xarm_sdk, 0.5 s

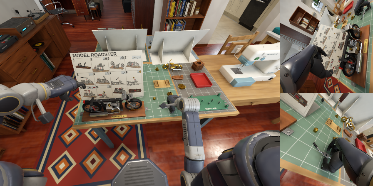R 432 -229 4, 0 0 -100, 100 -3 0, 15, tips 17 26 106, 17 68 108, 6 44 74, -10 40 66, -22 39 60. L 423 251 222, 39 4 -92, -66 71 -25, 38, tips 15 -11 124, 15 -83 125, 6 -44 74, -10 -40 66, -22 -39 59. Base. Head -5 52. Camera 85 -5 616, 62 -6 -78, -9 -100 0
right.set_servo_cartesian([432.3, -228.9, 3.9, 180.0, 0.0, 88.1])
right.set_gripper_position(137)
right.move_thumb(16.8, 25.5, 106.2)
right.move_index(17.4, 68.5, 107.5)
right.move_middle(6.3, 43.6, 74.1)
right.move_ring(-9.8, 40.1, 66.3)
right.move_little(-21.5, 38.9, 59.7)
left.set_servo_cartesian([423.5, 251.0, 222.3, -164.9, 18.0, -132.6])
left.set_gripper_position(333)
left.move_thumb(15.3, -10.6, 124.0)
left.move_index(15.0, -82.8, 125.4)
left.move_middle(5.7, -43.8, 73.9)
left.move_ring(-10.1, -40.2, 66.3)
left.move_little(-21.6, -39.4, 59.1)
base.move(0.0, 0.0, 0.0)
head.move(-5.3, 52.4)

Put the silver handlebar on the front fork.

right.set_servo_cartesian([432.6, -228.7, -3.6, 180.0, 0.1, 88.1])
right.set_gripper_position(101)
right.move_thumb(16.9, 29.7, 106.2)
right.move_index(17.4, 63.5, 107.5)
right.move_middle(7.0, 43.6, 74.2)
right.move_ring(-9.9, 40.2, 66.5)
right.move_little(-20.7, 39.1, 58.9)
left.set_servo_cartesian([423.6, 250.8, 222.3, -164.9, 18.0, -132.6])
left.set_gripper_position(336)
left.move_thumb(15.3, -10.3, 123.9)
left.move_index(14.9, -82.9, 125.4)
left.move_middle(5.7, -43.8, 74.0)
left.move_little(-21.4, -39.4, 59.1)
base.move(0.1, 0.0, 0.0)
